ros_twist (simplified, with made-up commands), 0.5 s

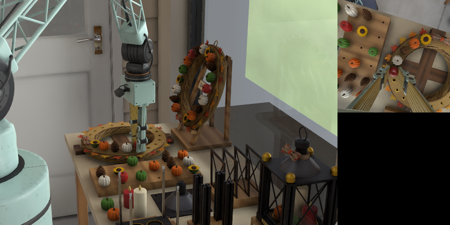R 654 -518 67, 0 0 -100, 99 15 0, 31. Base. Camera -1123 -53 858, 89 -29 -35, -31 -95 1

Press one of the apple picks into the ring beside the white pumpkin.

twist: {linear: {x: 0.001, y: 0.000, z: 0.001}, angular: {x: 0.00, y: 0.00, z: 0.00}}
gripper: {position: 0.048}
cmd_vel: {linear: {x: 0.000, y: 0.000}, angular: {z: -0.002}}
